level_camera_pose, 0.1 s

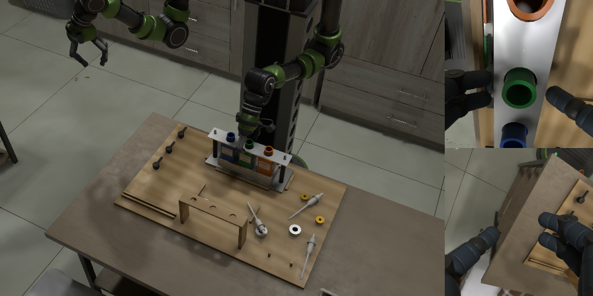R -411 976 1296, 14 99 2, 98 -14 12, 40, tips 0 -29 145, 12 28 147, -12 28 146. L 95 1162 1097, 1 100 5, -45 4 -89, 50, tips 0 34 131, 12 -33 132, -12 -34 133. Base. Camera 1298, 1 73 68, 100 -1 0
R397744574514599502598486512040t500500500i500500500m500500500 L524791524501600505455504411050t500500500i500500500m500500500 B500500500

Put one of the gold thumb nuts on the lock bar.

Rt500501500m500499500 L524786524501600505458504409051t500501500
